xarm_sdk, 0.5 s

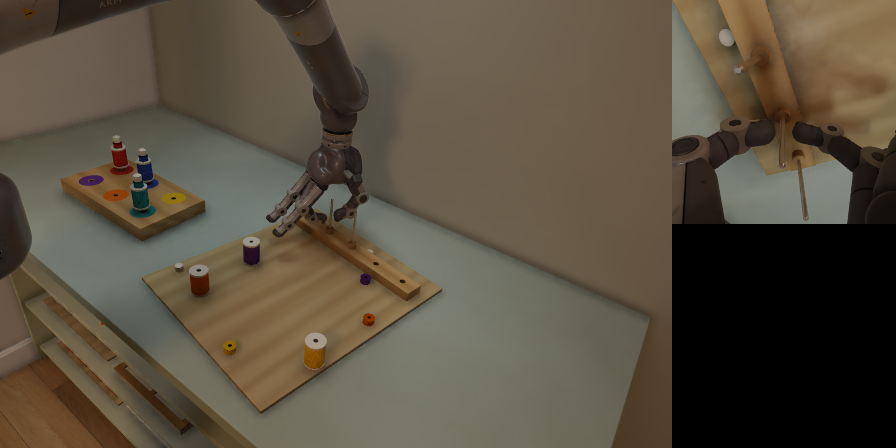R 724 -121 61, -1 -1 -100, -78 62 0, 16, tips 0 -21 158, 30 123 159, 0 18 160, -30 119 162. Base. Camera -55 -521 606, 76 37 -53, 49 -87 8
arm.set_servo_cartesian([723.9, -121.0, 61.4, 180.0, -0.5, -128.3])
arm.set_gripper_position(89)
arm.move_thumb(0.0, -20.7, 157.8)
arm.move_index(30.3, 122.5, 159.0)
arm.move_middle(0.0, 18.4, 160.1)
arm.move_ring(-30.3, 118.8, 162.1)
base.move(0.0, 0.0, 0.0)

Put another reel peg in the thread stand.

arm.set_servo_cartesian([724.4, -120.9, 45.7, 180.4, -0.1, -128.3])
arm.set_gripper_position(3)
arm.move_thumb(0.0, -13.7, 157.9)
arm.move_index(30.3, 125.3, 156.3)
arm.move_middle(0.0, 8.9, 160.1)
arm.move_ring(-30.3, 124.4, 156.5)
base.move(-0.1, 0.0, 0.0)
